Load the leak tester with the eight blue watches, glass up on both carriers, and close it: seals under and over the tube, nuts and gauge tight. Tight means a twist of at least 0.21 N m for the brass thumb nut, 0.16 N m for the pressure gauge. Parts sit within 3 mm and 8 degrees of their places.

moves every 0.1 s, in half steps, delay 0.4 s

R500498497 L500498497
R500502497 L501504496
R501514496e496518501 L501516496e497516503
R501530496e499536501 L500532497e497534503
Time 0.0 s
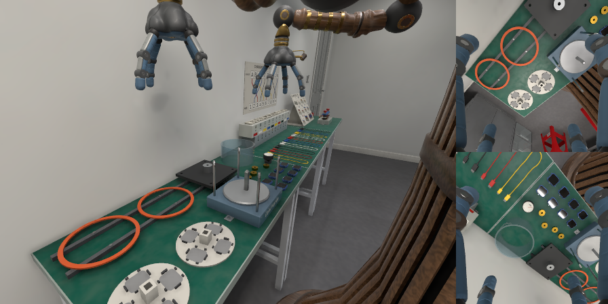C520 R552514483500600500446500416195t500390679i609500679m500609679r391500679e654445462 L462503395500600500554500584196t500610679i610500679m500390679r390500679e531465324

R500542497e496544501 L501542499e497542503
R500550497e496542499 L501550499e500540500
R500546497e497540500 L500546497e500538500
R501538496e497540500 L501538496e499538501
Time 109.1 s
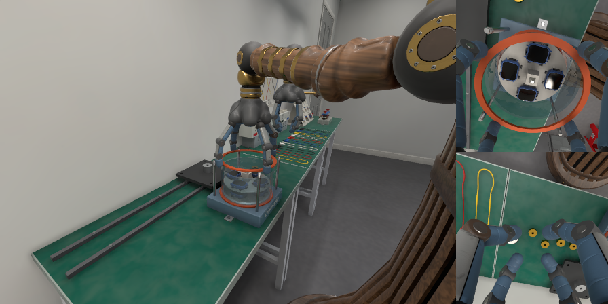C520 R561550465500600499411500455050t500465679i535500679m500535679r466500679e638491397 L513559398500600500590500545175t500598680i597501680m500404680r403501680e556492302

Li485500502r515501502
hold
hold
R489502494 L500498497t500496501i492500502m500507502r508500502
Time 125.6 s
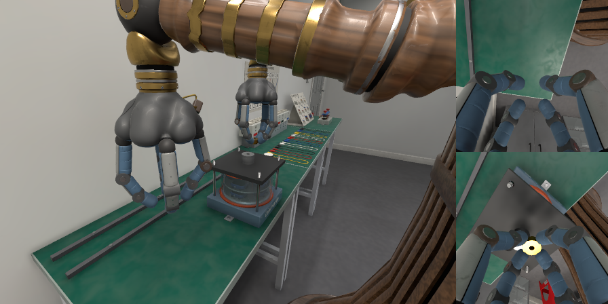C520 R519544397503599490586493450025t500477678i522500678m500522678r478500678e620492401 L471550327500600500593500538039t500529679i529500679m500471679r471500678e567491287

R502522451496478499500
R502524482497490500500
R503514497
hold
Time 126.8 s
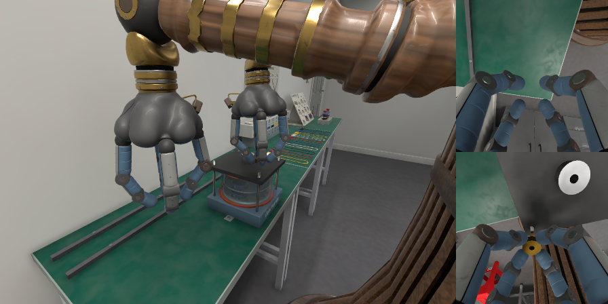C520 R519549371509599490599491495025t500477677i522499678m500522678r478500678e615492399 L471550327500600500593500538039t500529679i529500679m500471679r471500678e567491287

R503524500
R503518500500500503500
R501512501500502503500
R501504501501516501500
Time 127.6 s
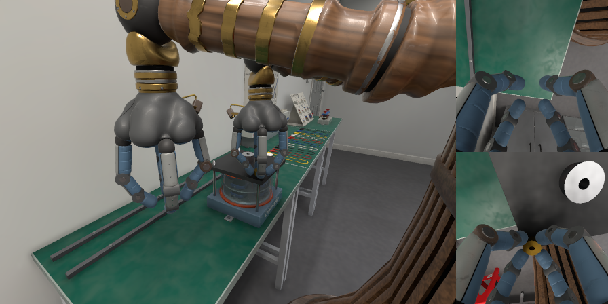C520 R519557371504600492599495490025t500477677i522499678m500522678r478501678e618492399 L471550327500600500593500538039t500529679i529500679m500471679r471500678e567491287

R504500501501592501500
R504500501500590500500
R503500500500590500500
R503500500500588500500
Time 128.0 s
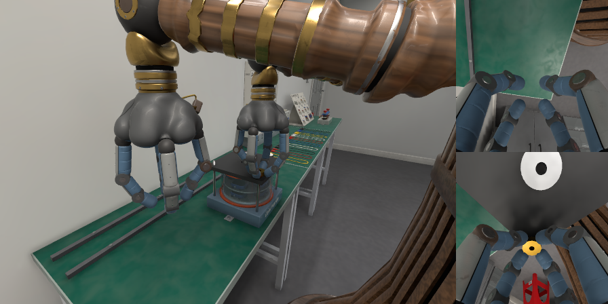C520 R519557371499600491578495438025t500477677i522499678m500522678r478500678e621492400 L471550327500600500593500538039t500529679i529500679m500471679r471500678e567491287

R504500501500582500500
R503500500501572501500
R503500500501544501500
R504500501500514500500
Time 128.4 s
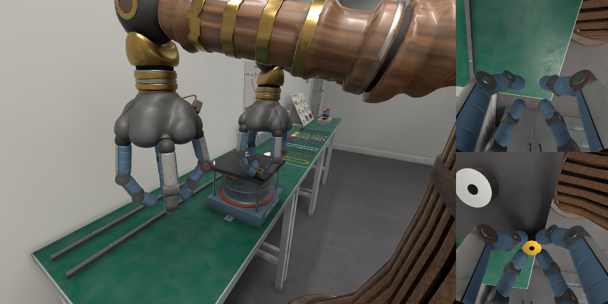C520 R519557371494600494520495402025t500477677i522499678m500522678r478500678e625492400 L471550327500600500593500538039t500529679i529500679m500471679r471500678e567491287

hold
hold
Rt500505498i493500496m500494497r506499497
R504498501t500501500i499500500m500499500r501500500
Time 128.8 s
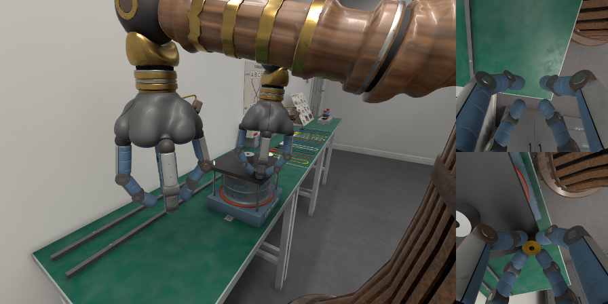C520 R519557371492600497485495401025t500477677i522499678m500522678r478500678e626492400 L471550327500600500593500538039t500529679i529500679m500471679r471500678e567491287

Rt500499500i501500500m500501500r499500500
Rt500498500i501500500m500501500r499500500 L504498501
R501498501t500498499i502500499m500502499r498500499 L513498510500498500500
R501494501t500497500i503500500m500502500r498500500 L527498521500490500500
R504482501i503500500m500503500r497500500 L548498540500476500500
R507474504 L565498557500462500500
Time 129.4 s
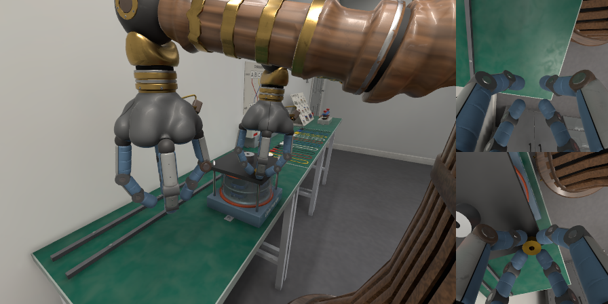C520 R519557371492600496485495401029t500476678i524499678m500524678r476500678e626492400 L471550327500600500593500538039t500529679i529500679m500471679r471500678e567491287

R521476521t500498500i503500500m500504500r497500500 L573498566500448500500
R538480541500496500500t500499501i502500501m500502501 L579498568500436500500
R548480557500494500500t500499501r499500501 L579496568500432500500
R553478568501494499500i501501501 L575496567501432499500
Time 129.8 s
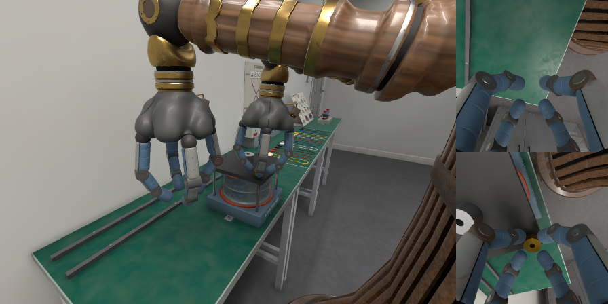C520 R520554372492600496485495401034t500473678i527499678m500527678r473500678e626492400 L480550336500600500584500554039t500529679i529500679m500471679r471500678e571490285

R555478575501492499500 L573498566501430499500
R552474587501488499500t500499500 L577498570500430500500
R547470596503486497500m500501500e542492514 L580498570500434500500
R536468605503484497500r499500500 L572500561503448500500
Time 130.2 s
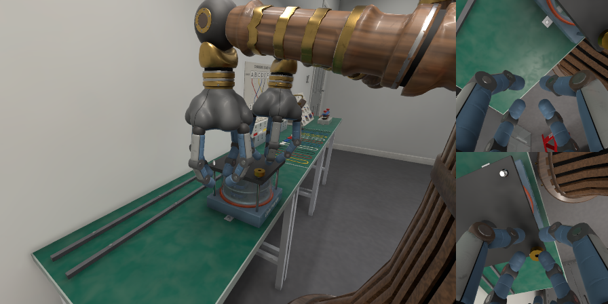C520 R528550382492600496488495401038t500472678i529499679m500529679r471500679e634491402 L495549349500600499553501585039t500529679i529500679m500471679r471500678e576489285

R521468609503480497500 L558500550503464500500
R499466610504480496500 L539498534501480499500
R480468610506480497500 L523498520501492499500
R464472609504480499500 L508500506
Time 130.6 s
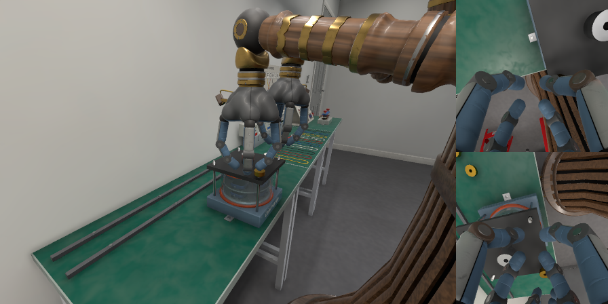C520 R538544402493600496498496400039t500471678i529500679m500529679r471500679e645489404 L512549364500600499504501600039t500529679i529500679m500471679r471500678e580488287

R456480603503482497500
R453498592504484496500 L501498496500500500500
R457522576506484497500 L503498497
R470550549504486499500
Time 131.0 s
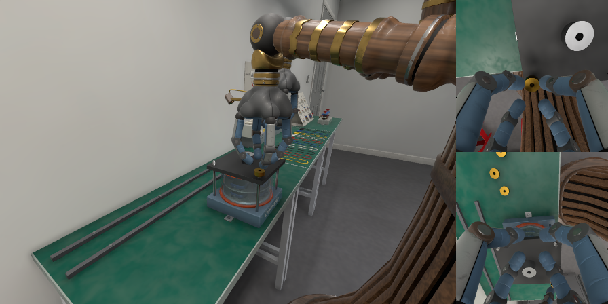C520 R536536431495600497516498401039t500471678i529500679m500530679r470500679e636491405 L519549372500600500490500600039t500529679i529500679m500471679r471500678e581488288

R484574524504486499500
R494598508504484499500
R499612499503482500500
R500618494504484501500
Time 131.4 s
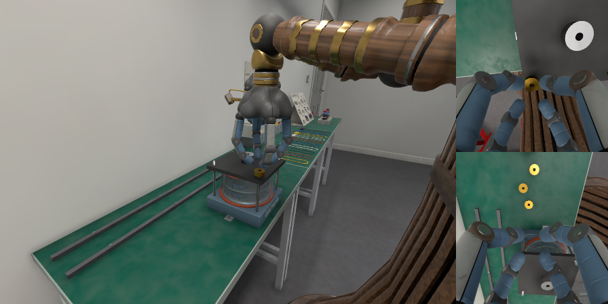C520 R527541448498600497528498404039t500471678i529500679m500530679r470500679e620492405 L519549371500600500490500600039t500529679i529500679m500471679r471500678e581488288

R497614494504486501500
R497598494503490500500
R499578496501494501500
R500554494503496503500
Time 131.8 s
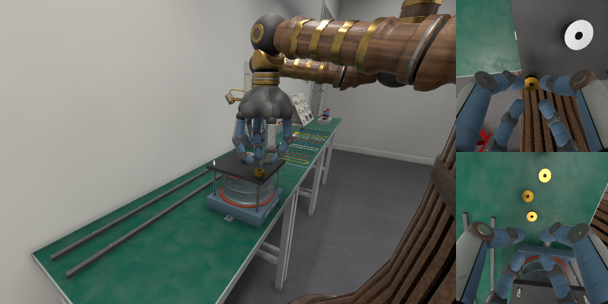C520 R527565450500600499540499408039t500471678i529500679m500530679r470500679e620492405 L520549371500600500490500600039t500529679i529500679m500471679r471500678e581488288

R501532496
R501512496
R500502497500500500500
hold
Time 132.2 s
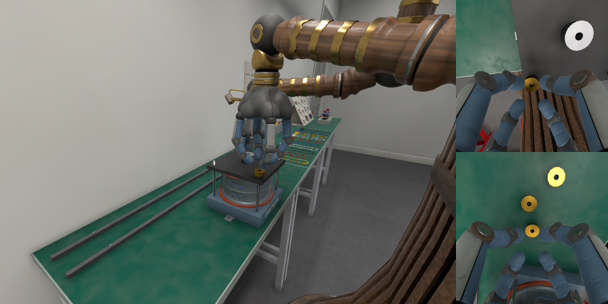C520 R526583450500600499545499411039t500471678i529500679m500530679r470500679e618492405 L519549371500600500490500600039t500529679i529500679m500471679r471500678e581488288

hold
hold
hold
L500500497
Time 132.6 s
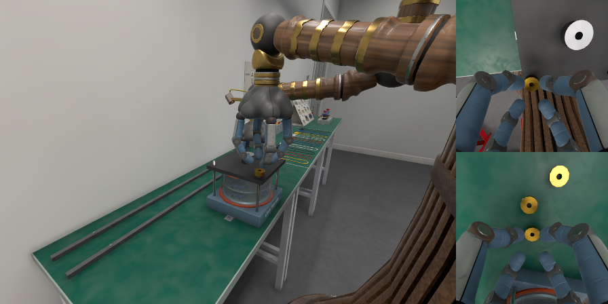C520 R526585449500600500545500411039t500471678i529500679m500530679r470500679e617492405 L520549371500600500490500600039t500529679i529500679m500471679r471500678e581488288

R500498497
hold
hold
R501502499
R503514497
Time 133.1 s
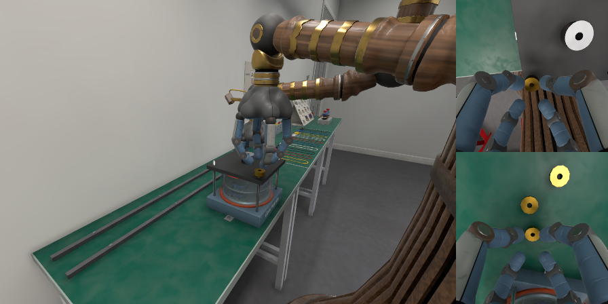C520 R526585449500600500545500411039t500471678i529500679m500530679r470500679e617492405 L519549371500600500490500600039t500529679i529500679m500471679r471500678e581488288

R503526497
R503536497501500501500
R501540499
R501530499
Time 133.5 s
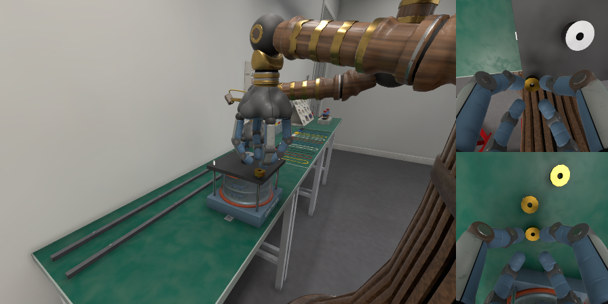C520 R526585449500600500545500411039t500471678i529500679m500530679r470500679e617492405 L519549371500600500490500600039t500529679i529500679m500471679r471500678e581488288

R501516499t500502500i497500500m500497500r503500500
R503508500t500508500i492500500m500491500r509500500
R504504499t500511501i488500500m500488500r512500500
Rt500504500i498500499m500497499r503500499
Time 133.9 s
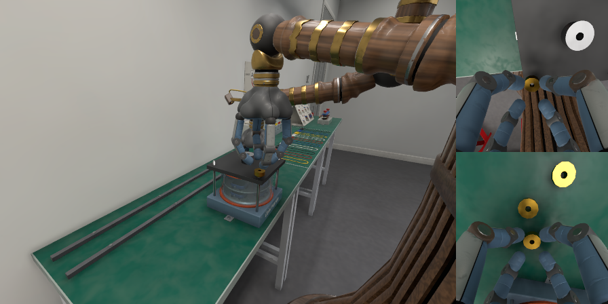C520 R526594449500600500545500411039t500471678i529500679m500530679r470500679e615492405 L519549371500600500490500600039t500529679i529500679m500471679r471500678e581488288

Rt500502498i494500497m500494497r505500497
Rt500505495i489500493m500489493r510500493
Rt500508494i485500492m500486492r513500492
Rm501487493
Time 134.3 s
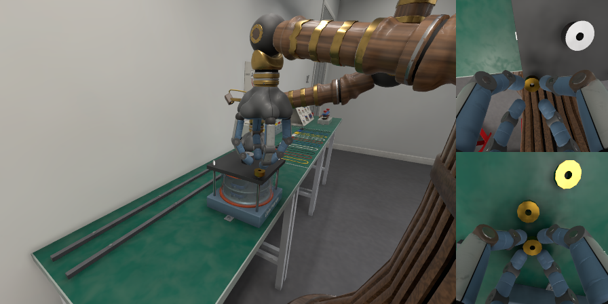C520 R526596449500600500545500411026t500477680i523500680m500523680r477500680e615492405 L519549371500600500490500600039t500529679i529500679m500471679r471500678e581488288

R499496499t500507496i487500493r512501494
R501484499
R501466499500498500500m502488494
R501438499500492500500i488499494
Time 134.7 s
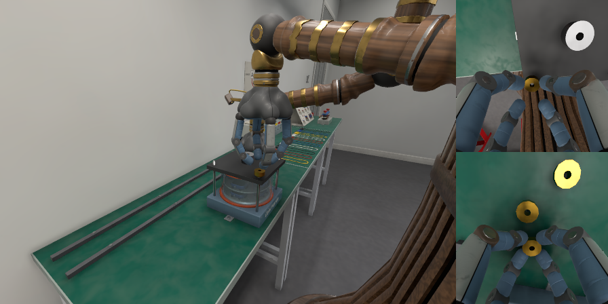C520 R526596449500600500545500411024t500478677i522500678m499521678r478499677e615492405 L519549371500600500490500600039t500529679i529500679m500471679r471500678e581488288

R500412497500486500500
R496392490500476500500
R490384484499468499500
R480386472500466497500
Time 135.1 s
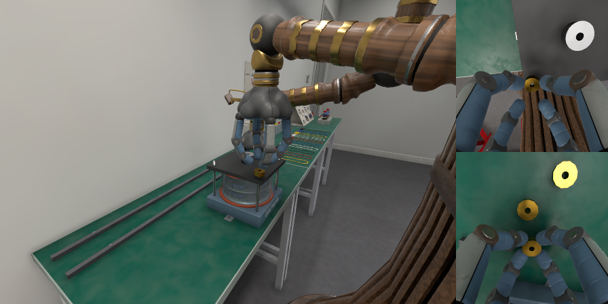C520 R526591449500600500547500412024t500478677i522500678m499521678r478499678e618492405 L519549371500600500490500600039t500529679i529500679m500471679r471500678e581488288

R468398456500466497500
R454422436499466499500
R445446425499468499500
R447466426499476499500
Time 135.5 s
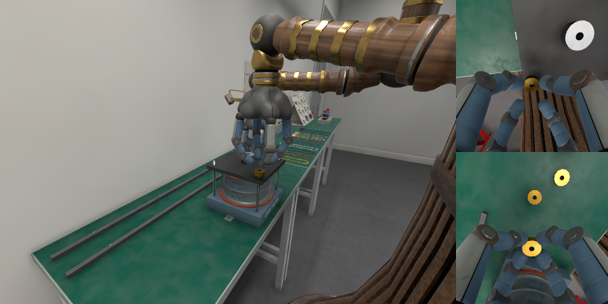C520 R525570447499600500561501421024t500478677i522500678m499521678r478499678e621492405 L519549371500600500490500600039t500529679i529500679m500471679r471500678e581488288

R454476433499484499500
R469486452500490500500
R480490472
R493494487i488498494m503488494r512502495
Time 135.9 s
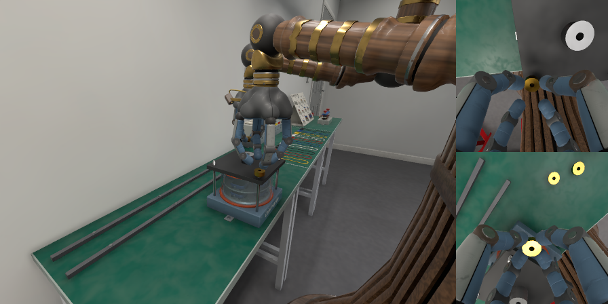C520 R515551433499600500580501440024t500478677i522500678m499521678r478499678e613492403 L519549371500600500490500600039t500529679i529500679m500471679r471500678e581488288

hold
hold
hold
hold
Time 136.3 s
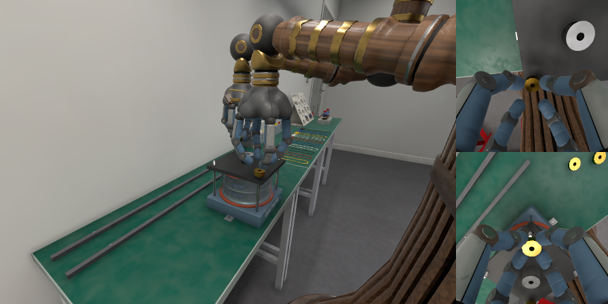C520 R508549424500600501584501445024t500478677i522500678m499521678r478499678e610491402 L519549371500600500490500600039t500529679i529500679m500471679r471500678e581488288

R501508499 L501510499
R501516499 L501522499
R503524500499498499500 L503530497
R503530500 L503532497
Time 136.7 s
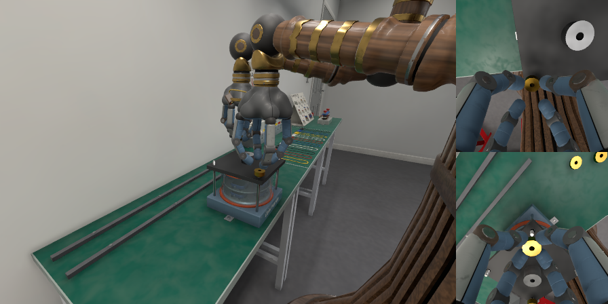C520 R508549424500600500584501445024t500478677i522499678m500521678r479500678e610491402 L519549371500600500490500600039t500529679i529500679m500471679r471500678e581488288

R500526500 L503524500503500500500
R501520499 L503512500t500497500i498500500m500503500r502500500
R501512499 L501506499t500492500i492500500m500508500r507500500
R503508500 L501504499t500488500i489500500m500512500r511500500
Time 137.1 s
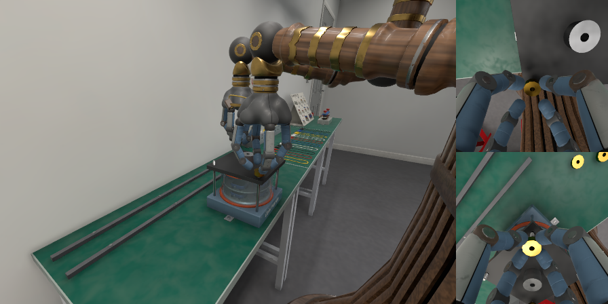C520 R508553424500600500584499446024t500478677i522499678m500521678r479500678e609491402 L519554371500600500490500600039t500529679i529500679m500471679r471500678e582488288

Lt500498499i498500499m500503499r502500499
Rt500507497i487500493r511501494 Lt500497497i495500496m500505496r504500497
Lt500494495i490500493m500509493r508500494
Lt500491495i487500493m500512493r511500494
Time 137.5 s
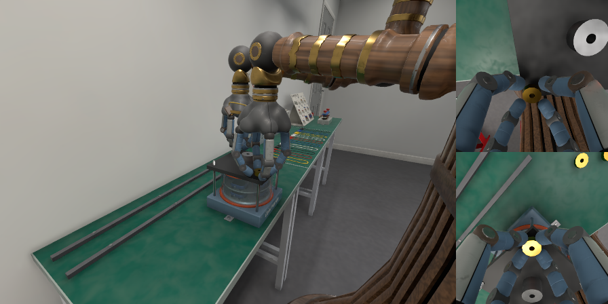C520 R508558424500600500584499446024t500478677i522499678m500522678r479500678e610491402 L519557371500600501490499600029t500524679i525500679m500475679r475500679e582488288

R501500499500508500500 L501498499500506500500i489500494m500510495
R501500499500540500500 L501496499500536500500t500495498i493501497m500506498r505500498e483504491
R501498499500576500500 L501496499499570501500
R501498499500590500500 L501498499500584500500t500494497m501507496r506500497
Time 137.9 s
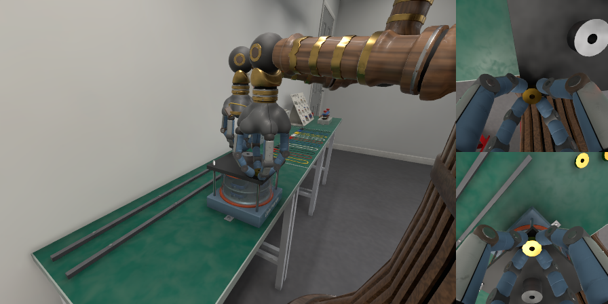C520 R508558424500600500584500446024t500478677i522500678m500522678r479500678e610491402 L519558371500600501490499600024t500523678i522500677m500479677r478500677e582488288

R501498499500592500500 L501498499500586500500t500493496i491501495m501509495r508500496
R501498499500592500500 L504498499500586500500t500492495i489501494m501511494r510500495
R503498500500592500500 L503498500500586500500t500492496
R503498500500592500500 L503496500500586500500i488501494
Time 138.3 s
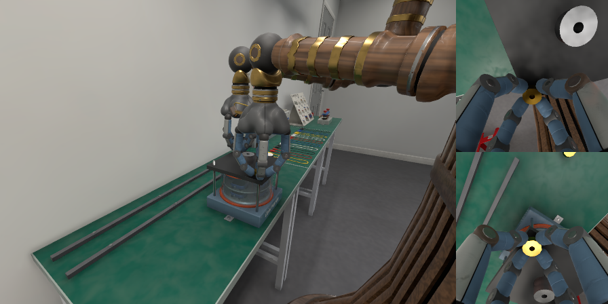C520 R508558424500600500564500423024t500478677i522499678m500522678r479500678e610491402 L519558371500600500518500598025t500523678i522500678m500479678r478500677e579488286

R501498499500592500500 L504496499500586500500
R501498499500592500500r511499494 L504498499500586500500
R501498499500592500500 L504498499500586500500
R503498500500592500500 L504496499500586500500
